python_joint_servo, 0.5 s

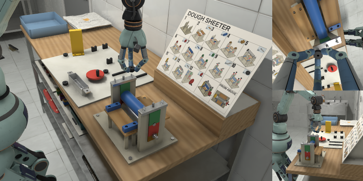R joints 36 24 82 5 69 -164, 435 -306 227, -1 0 -100, -60 80 1, 21, tips 0 -17 146, 17 9 146, -16 9 146. Torso joints 280. Base. Camera 13 -978 660, 46 69 -56, 84 -54 2
arm.servo_j([0.621, 0.412, 1.431, 0.080, 1.201, -2.858])
arm.gripper.move(0.021)
arm.move_thumb(0.000, -0.017, 0.146)
arm.move_index(0.017, 0.009, 0.146)
arm.move_middle(-0.016, 0.009, 0.146)
torso.move(0.280)
base.move(0.000, 0.000, 0.000)

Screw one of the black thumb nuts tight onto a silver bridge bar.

arm.servo_j([0.619, 0.420, 1.441, 0.080, 1.182, -2.857])
arm.gripper.move(0.006)
arm.move_thumb(0.000, -0.010, 0.142)
arm.move_index(0.007, 0.004, 0.141)
arm.move_middle(-0.005, 0.003, 0.141)
